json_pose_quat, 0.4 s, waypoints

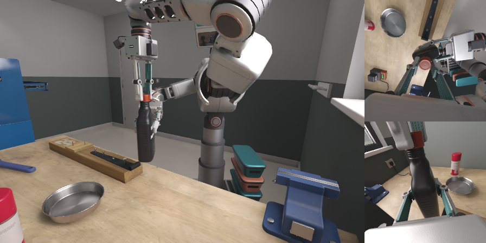R 333 405 214, -6 96 -27, 100 6 0, 53. L 335 406 334, 0 -1 -100, -42 -91 1, 36. Camera 179 1028 395, 3 -97 -24, -100 -4 1
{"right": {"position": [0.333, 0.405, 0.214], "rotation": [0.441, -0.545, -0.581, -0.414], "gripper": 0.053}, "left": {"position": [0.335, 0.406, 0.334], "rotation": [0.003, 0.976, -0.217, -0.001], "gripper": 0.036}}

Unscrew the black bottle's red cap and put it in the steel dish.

{"right": {"position": [0.333, 0.404, 0.216], "rotation": [0.443, -0.543, -0.579, -0.416], "gripper": 0.043}, "left": {"position": [0.342, 0.411, 0.356], "rotation": [0.002, 0.976, -0.217, 0.000], "gripper": 0.027}}
